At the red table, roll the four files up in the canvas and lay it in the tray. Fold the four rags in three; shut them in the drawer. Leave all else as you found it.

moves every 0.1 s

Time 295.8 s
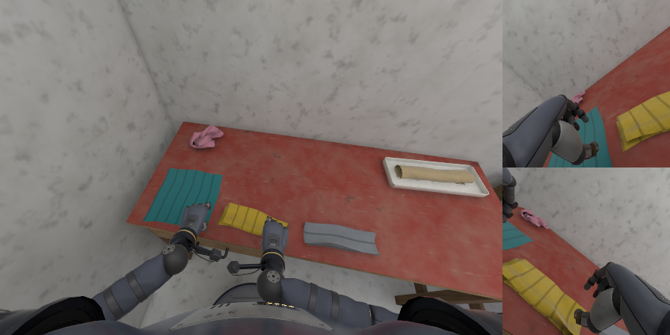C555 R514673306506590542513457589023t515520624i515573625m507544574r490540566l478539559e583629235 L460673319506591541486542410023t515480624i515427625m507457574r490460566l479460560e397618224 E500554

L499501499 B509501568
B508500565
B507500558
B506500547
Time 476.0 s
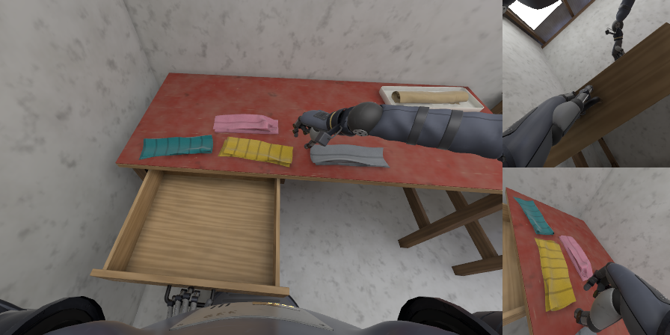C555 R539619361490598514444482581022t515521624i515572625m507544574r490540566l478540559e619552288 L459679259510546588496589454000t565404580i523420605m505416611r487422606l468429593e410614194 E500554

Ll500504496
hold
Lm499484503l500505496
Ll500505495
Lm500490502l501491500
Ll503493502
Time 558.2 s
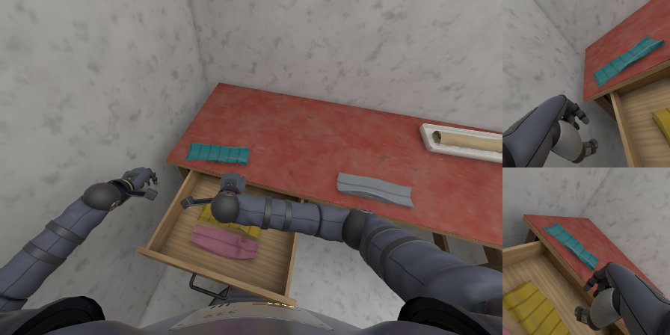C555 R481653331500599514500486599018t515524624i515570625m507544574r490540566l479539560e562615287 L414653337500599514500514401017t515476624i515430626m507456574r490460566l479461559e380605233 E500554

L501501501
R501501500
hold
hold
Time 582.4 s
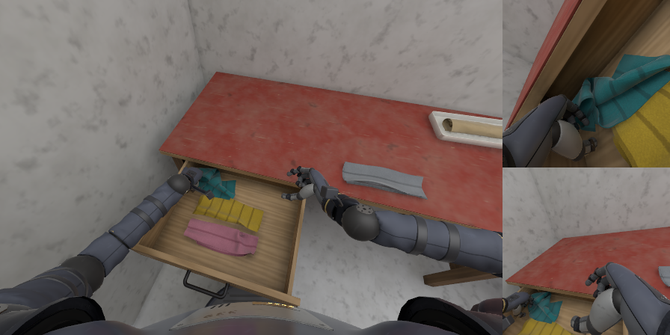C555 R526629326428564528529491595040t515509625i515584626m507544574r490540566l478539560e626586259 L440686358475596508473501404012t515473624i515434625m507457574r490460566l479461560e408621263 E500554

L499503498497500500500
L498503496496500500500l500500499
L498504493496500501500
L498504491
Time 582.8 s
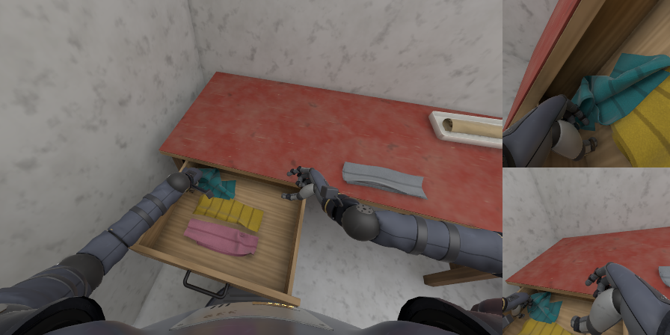C555 R526629326428564528529491595040t515509625i515584626m507544574r490540566l478539560e626586258 L439685356474596504473496404013t515473625i515432626m507457574r490460566l479461559e407620263 E500554

L497504490498500500500
L497505489i501502499
L497505489
L498505489i501503499
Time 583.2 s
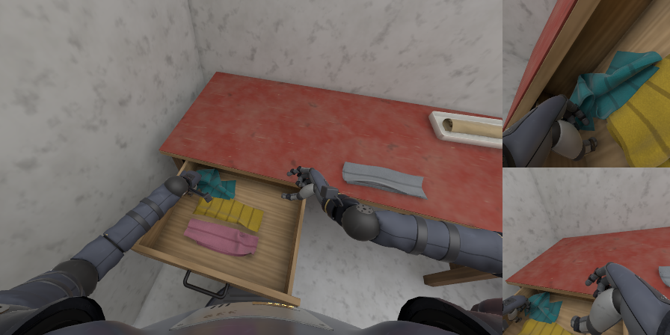C555 R527629326428564528529491595040t515509625i515584626m507544574r490540566l478539560e626586259 L438685353474597503473496404013t515473625i515433625m507457574r490460566l479461559e405620260 E500554

L498504490
L498504491i500502500
L498504493
hold
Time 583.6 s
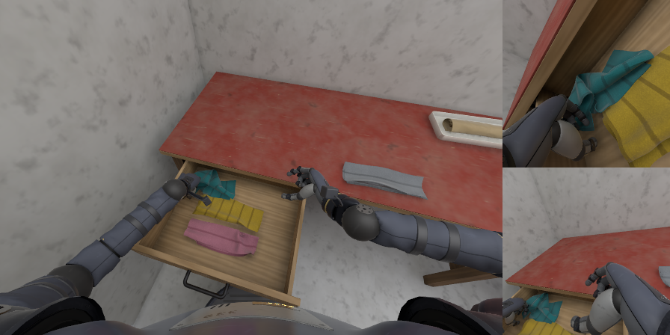C555 R527629326428564528529491595040t515509625i515584626m507544574r490540566l478539560e626586259 L438686350474597503473496404012t515473625i515434625m507457574r490460566l479461559e404620258 E500554

hold
L499504498i500501501
hold
L500501499500500500500t500495500i501505500
L499501498501500500500i501506500
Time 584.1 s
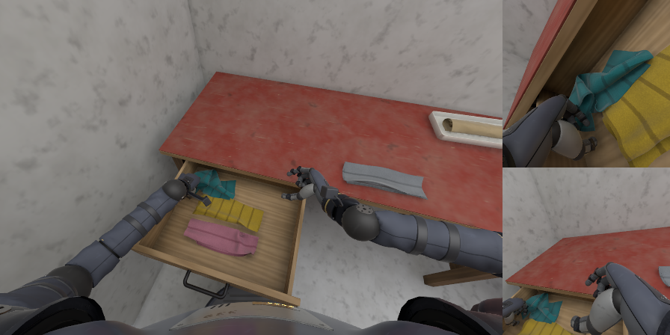C555 R527629326428564528529491595040t515509625i515584626m507544574r490540566l478539560e626586258 L438685350474597504473496404009t515471625i515437626m507457574r490460566l479461559e404620257 E500554

L499501499t500495500i501507500
L500499501502499499500t500495500i500506500
L501499504503499499500t500495500
L502500505503500499500t500498499i500504499
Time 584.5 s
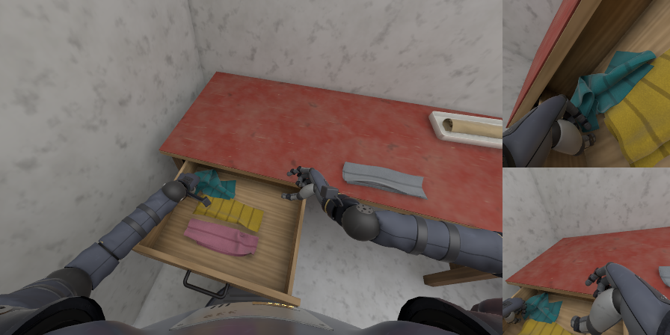C555 R527629326428564528529491595040t515509625i515584626m507544574r490540566l478539560e626586258 L438685351475597507474500404000t515465625i516443626m507457574r490460566l479461559e404621256 E500554

L501500506t500492497i501509497m500500499r500500499l500500499
L501501506502500500500t500498500i500499500m500499501r500500501l500500501
L501501506503500500500i500497501r500500501l500500501
L501501506r500500501
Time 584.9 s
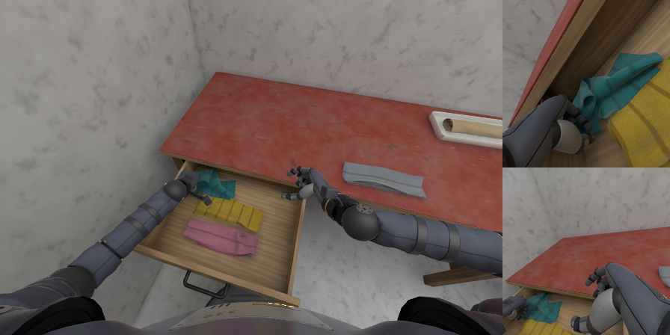C555 R527629326428564528529491595040t515509625i515584626m507544574r490540566l478539560e626586258 L439685353476596510473503404000t515462624i516444625m507456574r490460566l479461560e405621257 E500554

L501501504501500499500
hold
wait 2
L499501500
L499502501
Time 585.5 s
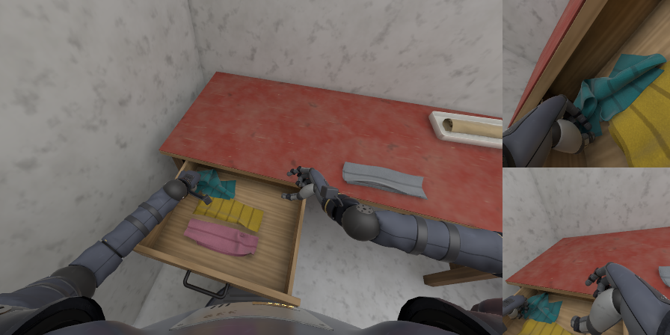C555 R527629326428564528529491595040t515509625i515584626m507544574r490540566l478539560e626586258 L439685354476597510473504404000t515462624i516444626m507456575r490460566l479461560e405621257 E500554

L499503501
L499504500
L499504500
L499504500
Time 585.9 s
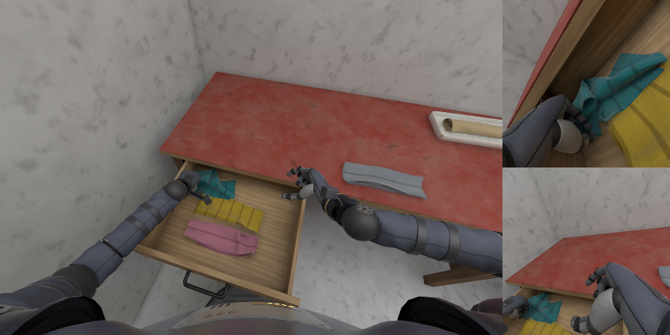C555 R527629326428564528529491595040t515509625i515584626m507544574r490540566l478539560e626586259 L439686354476597511473504404000t515462624i516444626m507456575r490460566l479461560e405621258 E500554

L499504500
Ll500500499
Li499500500
hold
Lt499501500
Lt500501500
hold
L499500500l501500501
L499497499498499501500
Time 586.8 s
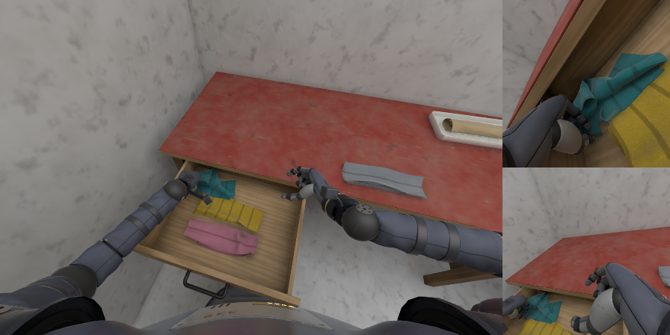C555 R527629326428564528529491595040t515509625i515584626m507544574r490540566l478539560e626586258 L439685354476597510474503404000t515463624i516444626m507456575r490460566l479461559e405621258 E500554

L499493499497499501500
L500488500497499501500
L501487500t500499500
L501489500l499500500
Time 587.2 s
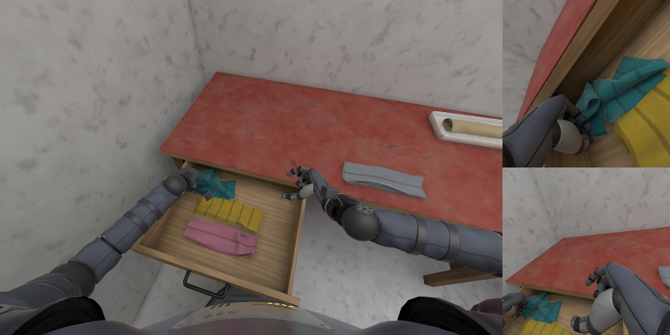C555 R527629326428564528529491595040t515509625i515584626m507544574r490540566l478539560e626586258 L439680354475597507475500403000t515463624i516444626m507456575r490460566l479461560e405620259 E500554

L501493500
hold
hold
hold
L501500502t500508500i499492500
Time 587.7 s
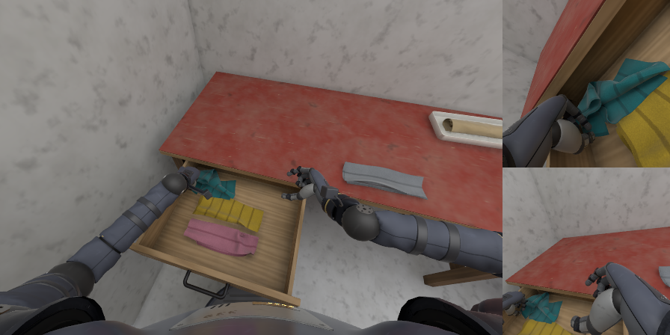C555 R527629326428564528529491595040t515509625i515584626m507544574r490540566l478539560e626586258 L439679354475597506475500403000t515462624i516444626m507456575r490460566l478461560e404620259 E500554

L502500504t500511500i499489500
L504500505i499491500
L504500506
L504501506
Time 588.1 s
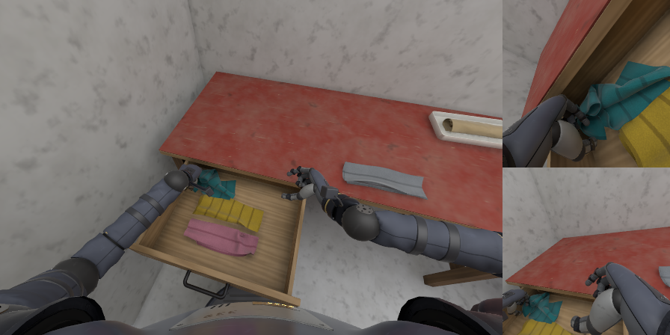C555 R527629326428564528529491595040t515509625i515584626m507544574r490540566l478539560e626586258 L440678356475597506475500403013t515473624i515434626m507456575r490460566l478461560e406620261 E500554

L504503506
L503506504
L501509502
L500510500
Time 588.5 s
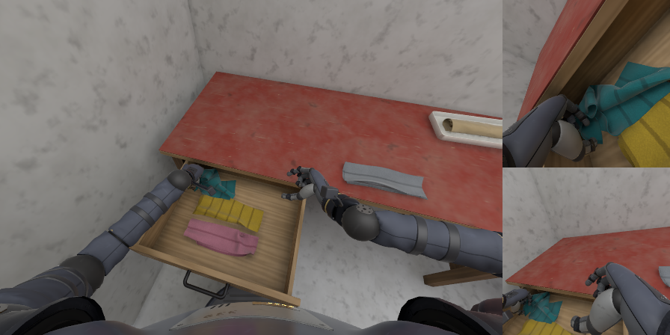C555 R527629326428564528529491595040t515509625i515584626m507544574r490540566l478539560e626586258 L441681358475597506475500403013t515473624i515434626m507456575r490460566l478461560e408621263 E500554

L500509500
L500509500
L500509500
L500508499
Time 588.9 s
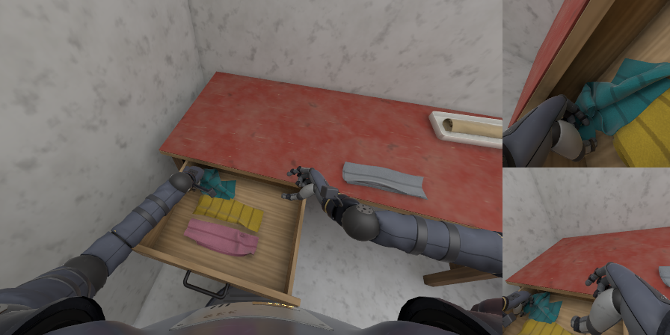C555 R527629326428564528529491595040t515509625i515584626m507544574r490540566l478539560e626586258 L441684358475597506475500403013t515473624i515434626m507456575r490460566l478461560e409621263 E500554

L500506500
hold
L500502500
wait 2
L500500500500500501500i500499499
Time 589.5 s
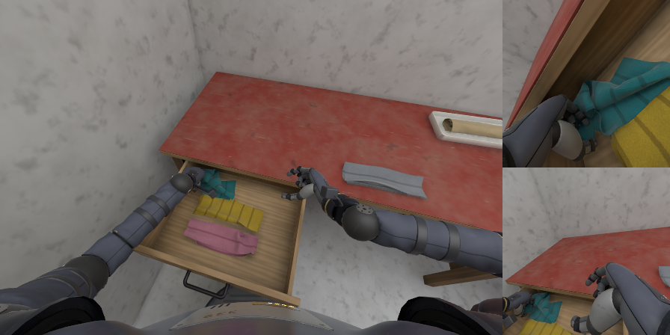C555 R527629326428564528529491595040t515509625i515584626m507544574r490540566l478539560e626586258 L441685358475597507475500403013t515473624i515434626m507456575r490460566l478461560e410621263 E500554

L500499500500501503500
L500498500501502504500
L500497501502503505500i500499500
L498498502503503505500t500499500
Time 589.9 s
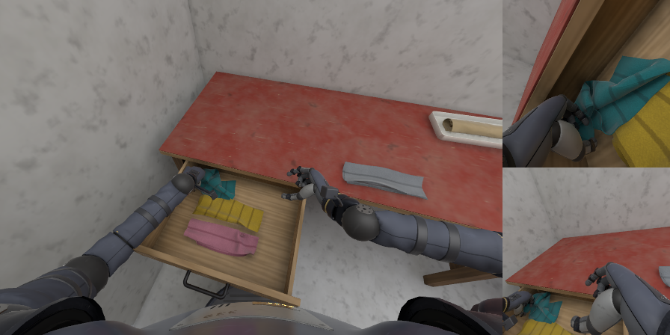C555 R527629326428564528529491595040t515509625i515584626m507544574r490540566l478539560e626586258 L441684358469595509472500404014t515473624i515433625m507456575r490460566l478461560e410621263 E500554

L497499503504504505500t500494499i500503500m500501498r500500499l500500499
L496502503503504504500t501490498i501507499m500500497r500500497l501500497
L497503503502503503500t500501500i500500501m499500500r499500500l501500500
L498505502r500500501
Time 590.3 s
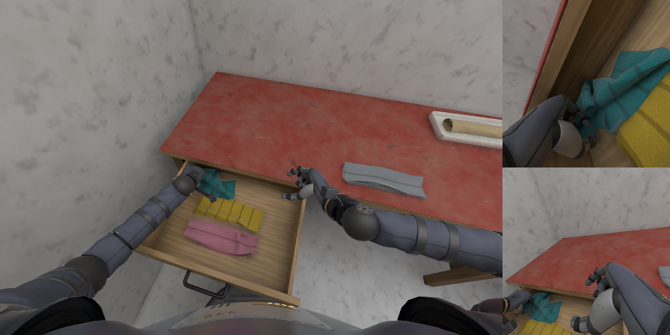C555 R527629326428564528529491595040t515509625i515584626m507544574r490540566l478539560e627586258 L440684360464592515467502406005t516467623i516437625m507456573r490460565l479461558e409621262 E500554

L498506501
L499504500l500500501
L500502500
Lt500501500
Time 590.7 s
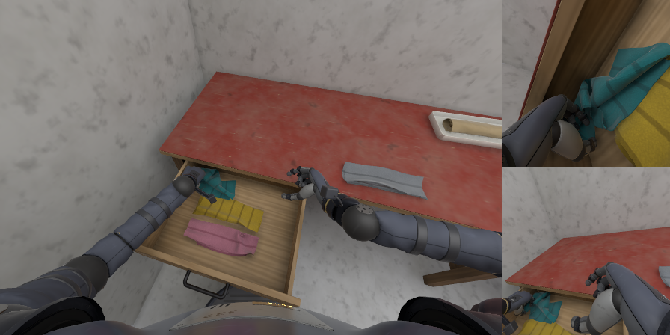C555 R527629326428564528529491595040t515509625i515584626m507544574r490540566l478539560e627586258 L439685360464592515467502406013t515473624i515434626m506456574r490460566l479461560e410621262 E500554

L500501500500500501500
hold
hold
Li499499499
L499503500
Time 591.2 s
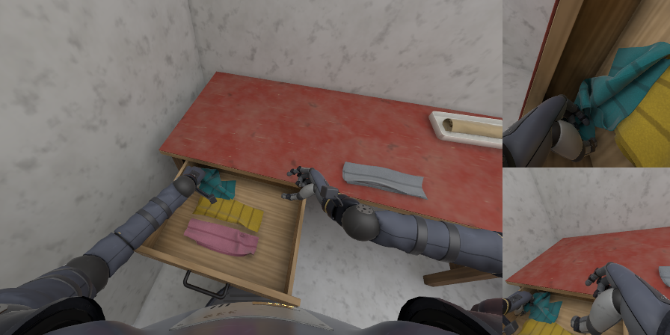C555 R527629326428564528529491595040t515509625i515584626m507544574r490540566l478539560e626586258 L439686360463592515467502406013t515473624i515434625m506456574r490460566l479461560e410622263 E500554

L498504500
L498505500i500499500
L498506500
hold
hold
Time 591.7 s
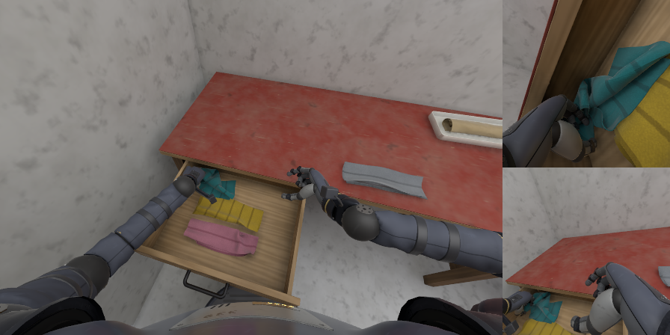C555 R526629326428564528529491595040t515509625i515584626m507544574r490540566l478539560e626586259 L439686360463592515467502406014t514473624i515434625m506456574r490460566l479461560e410622263 E500554

L498505500i500499501
hold
Lt502500501
Lt502499501
Lt502496500i500503500
Lt501494500i500505500
Lt501494500
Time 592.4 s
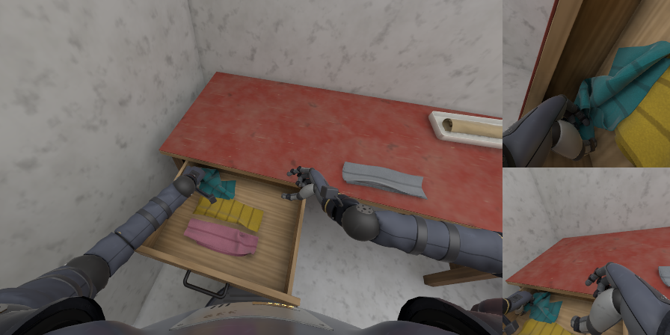C555 R526629326428564528529491595040t515509625i515584626m507544574r490540566l478539560e626586259 L439686361463592515467502406012t514472625i515435626m506456574r490460566l479461560e410622263 E500554

R500501501 Lt501494500i501506500
Lt501494500i501506500
Lt501493500i501506500
Lt501494499i501507499
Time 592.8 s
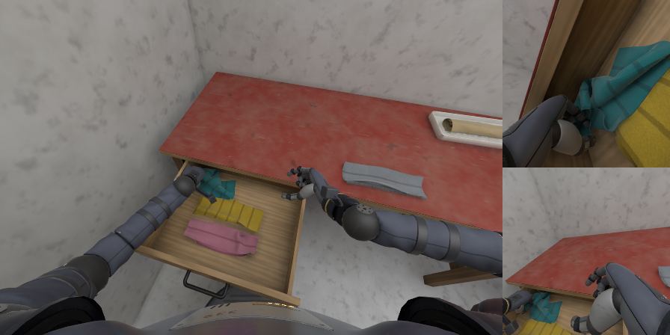C555 R527629326428564528529491595040t515509625i515584626m507544574r490540566l478539560e626586259 L439686361463592516467503406003t514466625i516440626m506456574r490460566l479461560e410622263 E500554

Lt501494499i501508499
Lt500494499i501508499
L498507498t500496500
Lt500497500i501504499
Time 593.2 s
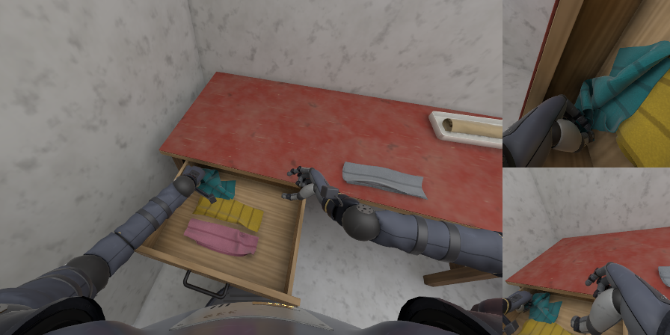C555 R527629326428564528529491595040t515509625i515584626m507544574r490540566l478539560e626586259 L439686361464592516467503406000t515461625i516445626m506456574r490460566l479461560e410622263 E500554

Lt500495500i500502499
Lt500494499
Lt500494499
hold
Lt501489496i502513496m500500499r500500498l500500499
Lt502480491i504522491m501500497r500500497l500500497
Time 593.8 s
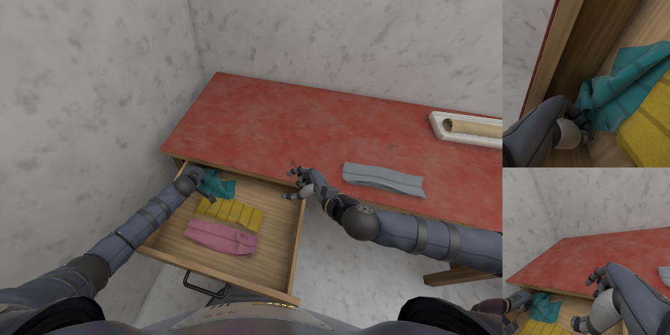C555 R527629326428564528529491595040t515509625i515584626m507544574r490540566l478539560e626586259 L439686361464592516467503406000t515458625i516444626m506456574r490460565l479461559e410622263 E500554

Lt503474487i505529486l501500497
Lm500500497r500500497
L499507497m500500497r500500497l501499497
Lm500500497
Lm500500497r500500497l500500498
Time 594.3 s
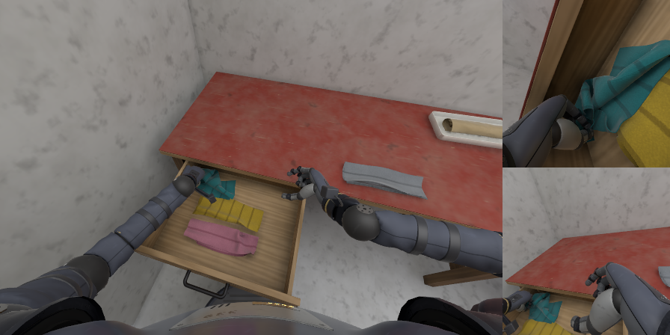C555 R527629326428564528529491595040t515509625i515584626m507544574r490540566l478539560e626586259 L439685361463592516467503406000t515456624i517446626m506456569r491460561l479460555e410622263 E500554

Lm500500497r500500497l500500498
Lm500500497l500500498
Lm500500497r500499498l500499498
Lm500500497
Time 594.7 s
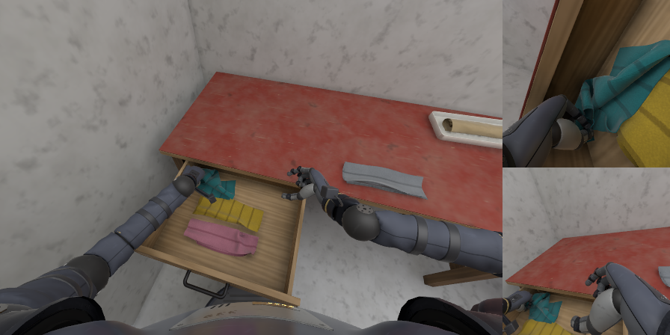C555 R527629326428564528529491595040t515509625i515584626m507544574r490540566l478539560e626586259 L439685361463592516467503406000t515456624i517446626m506456565r491460558l479460552e410622263 E500554

Lr499499498l500499499
Lm500499498r499499499l500499499
hold
Lr500498499l500499499
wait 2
L500500498499500500500
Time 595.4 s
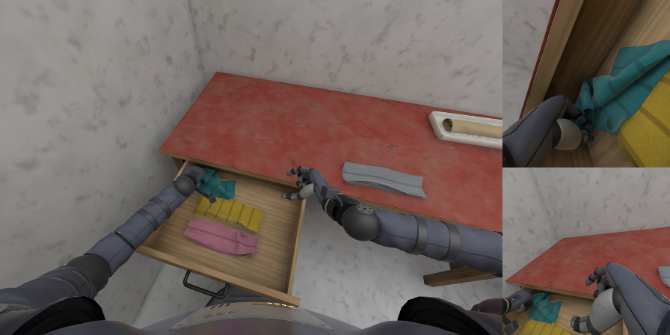C555 R527629326428564528529491595040t515509625i515584626m507544574r490540566l478539560e626586259 L439685361463592516467503406000t515456624i517446626m506455563r490457556l478458551e410622263 E500554

L501498496
L502495496499500499500i504526487
L502490496499500498500
L501488496500500498500
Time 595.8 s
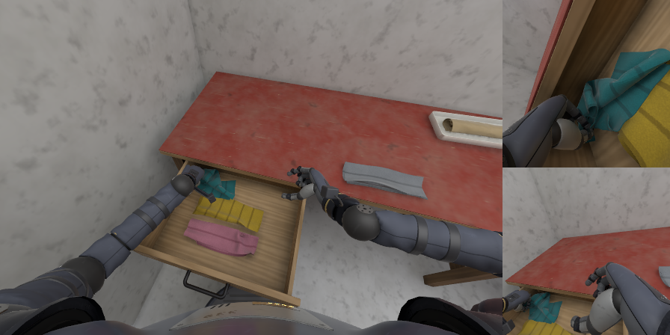C555 R527629326428564528529491595040t515509625i515584626m507544574r490540566l478539560e627586258 L440682359465593515467503406000t515456624i517446626m506455563r490457556l478458551e408621262 E500554

L501488496500499497500
L501488496499499497500
L501489496499499496500
L501489496499499496500
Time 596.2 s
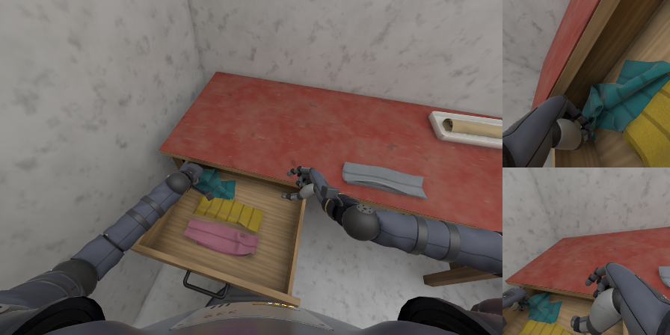C555 R527629326428564528529491595040t515509625i515584626m507544574r490540566l478539560e627586258 L440677357470594513468503405000t515456624i517446626m506455563r490457556l478458551e405620260 E500554

L501489495499499496500
L501489495499498496500
L501489495499498496500
L501490496499499497500
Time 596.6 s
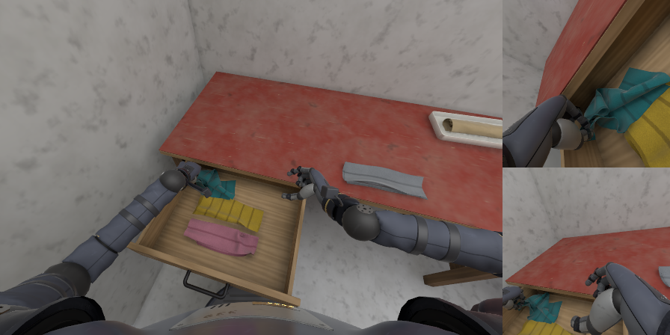C555 R527629326428564528529491595040t515509625i515584626m507544574r490540566l478539560e627586258 L441671355475596512471504404000t515456624i517446626m506455563r490457556l478458551e403619259 E500554

L500493497499499497500
L500496499
hold
hold
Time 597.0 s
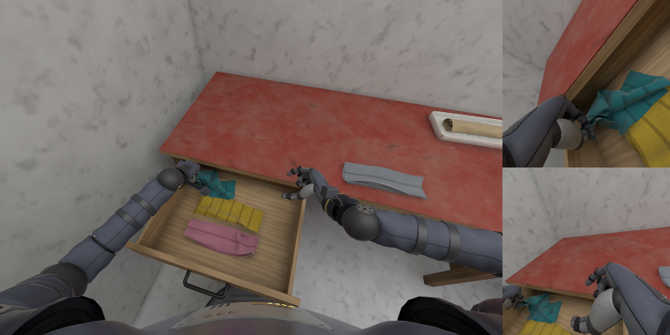C555 R527629326428564528529491595040t515509625i515584626m507544574r490540566l478539560e627586258 L441670354477597511471504404000t515456624i517446626m506455563r490457556l478458551e402619258 E500554

hold
hold
hold
L501497499501500499500
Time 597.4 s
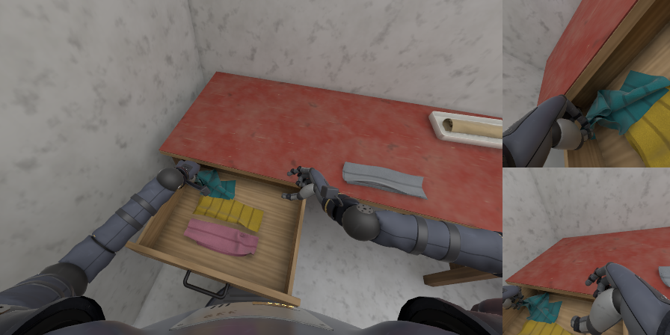C555 R527629326428564528529491595040t515509625i515584626m507544574r490540566l478539560e627586258 L441669354477597511471504404000t515456624i517446626m506455563r490457556l478458551e402619258 E500554

L503492499501500498500
L504486499500500497500
L505482500499500496500
L505480500500501496500
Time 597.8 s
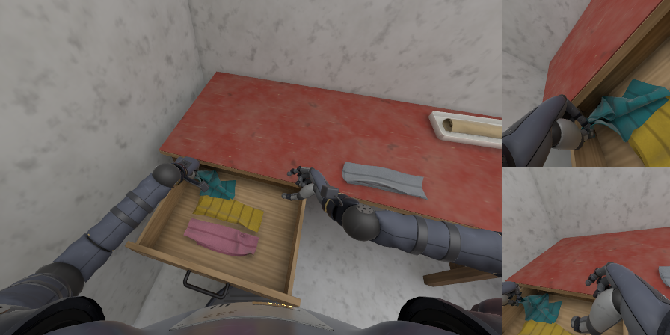C555 R527629326428564528529491595040t515509625i515584626m507544574r490540566l478539560e627586258 L443662354482598511471505404000t515456624i517446626m506455563r490457556l478458551e400618259 E500554

L506480499500501496500
L506479499500500496500
L506479500500500496500
L506479500500500496500
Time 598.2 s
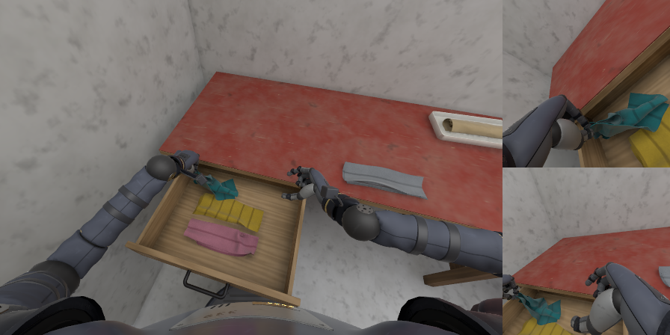C555 R527629326428564528529491595040t515509625i515584626m507544574r490540566l478539560e627586258 L446653354488599511471507405000t515456624i517446626m506455563r490457556l478458551e399616260 E500554

L507480499500500496500
L507480499501500496500
L508479500501500497500
L508479500500501497500
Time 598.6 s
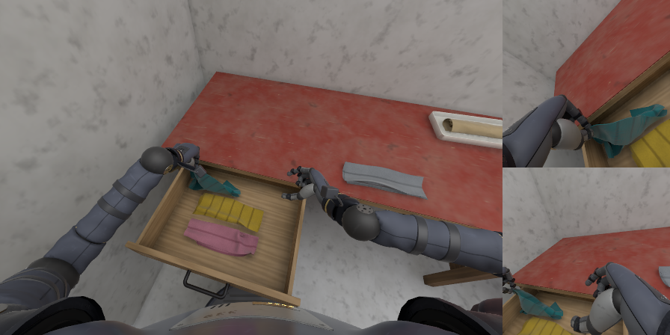C555 R527629326428564528529491595040t515509625i515584626m507544574r490540566l478539560e627586258 L450643354493599512471510405000t515456624i517446626m506455563r490457556l478458551e398615262 E500554

L508480500500501497500
L507480500501500497500
L508480500501500497500
L508480500501500497500
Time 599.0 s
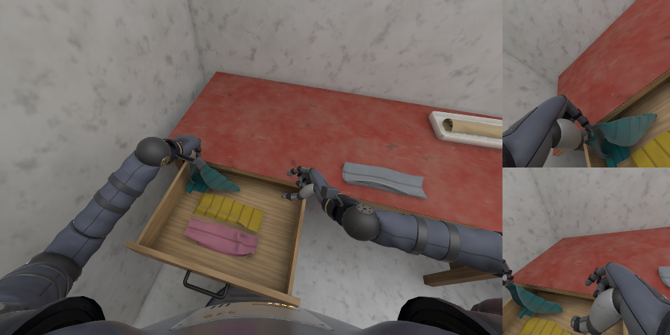C555 R527629326428564528529491595040t515509625i515584626m507544574r490540566l478539560e627586258 L453634354498599513471512405000t515456624i517446626m506455563r490457556l478458551e399614264 E500554

L508480500501500497500e499495508
L508480500501501497500e499495509
L507481499500501497500
L508480499501500497500
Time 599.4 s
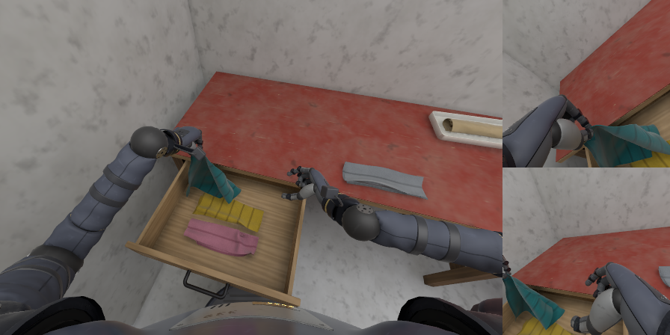C555 R527629326428564528529492595040t515509625i515584626m507544574r490540566l478539560e627586258 L457625353502599514471514405000t515456624i517447626m506455563r490457556l478458551e399613268 E500554

L507481500501500497500
L505485500
L504490500500500498500
hold
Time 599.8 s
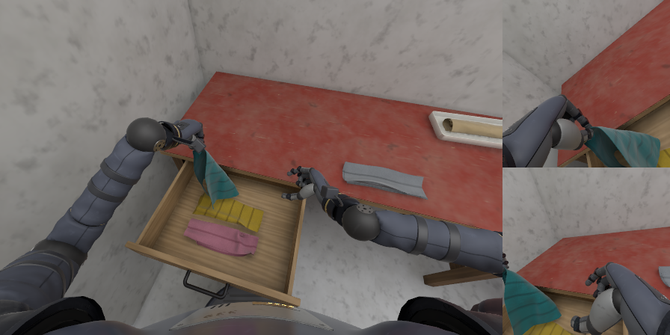C555 R527629326428564528529491595040t515509625i515584626m507544574r490540566l478539560e627586258 L459619353505599515472516405000t515456624i517447625m506455563r490457556l478458551e400612271 E500554

hold
L500501500
hold
hold
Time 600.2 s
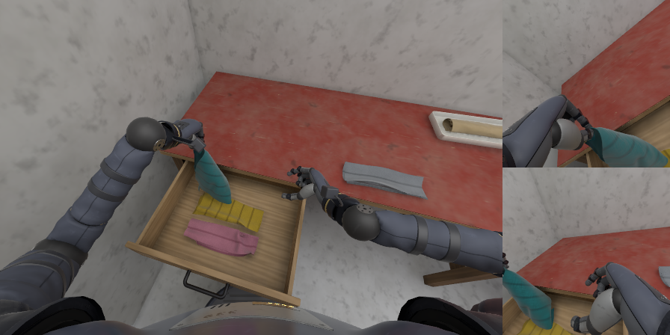C555 R527629326428564528529491595040t515509625i515584626m507544574r490540566l478539560e627586258 L459619353506599515472516405000t515456624i517447625m506455563r490457556l478458551e400612271 E500554

hold
hold
hold
L501497500501500500500
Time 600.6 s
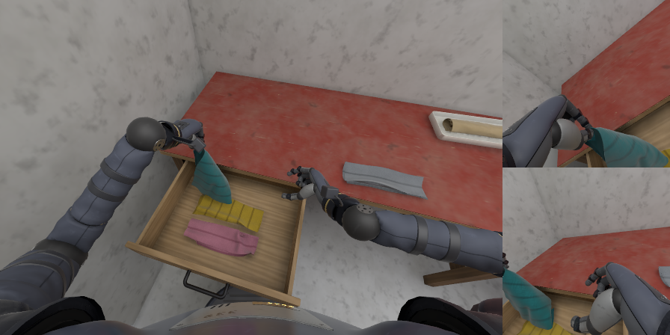C555 R527629326428564528529491595040t515509625i515584626m507544574r490540566l478539560e627586258 L459619354505599515472516405000t515456624i517447625m506455563r490457556l478458551e400612271 E500554

L502492500
L503486500501500500500
L505482500
L505479500502500499500
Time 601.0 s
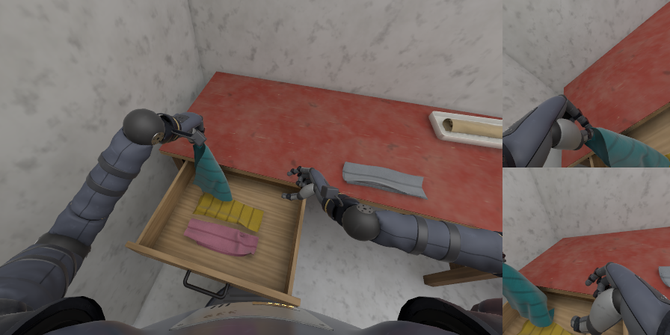C555 R527629326428564528529491595040t515509625i515584626m507544574r490540566l478539560e627586258 L461612354506598517472518406000t515457624i517447625m506455563r490457556l478458551e401611274 E500554

L505479500
L505479500502500500500
L505479500502500500500
L506479500
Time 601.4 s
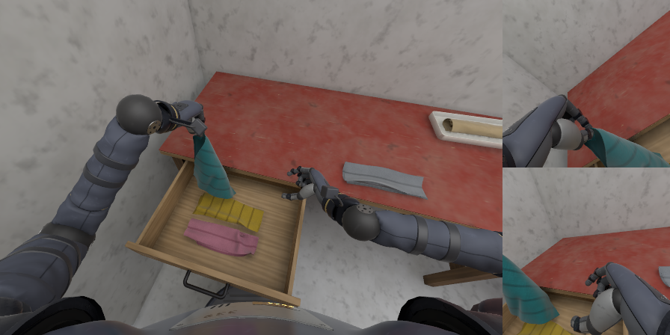C555 R527629326428564528529491595040t515509625i515584626m507544574r490540566l478539560e627586258 L463602354506598520472521406000t515457624i517447625m506455563r490457556l478458551e403608279 E500554

L506479500501500499500
L505480500502500499500
L504480500
L505479501502500499500
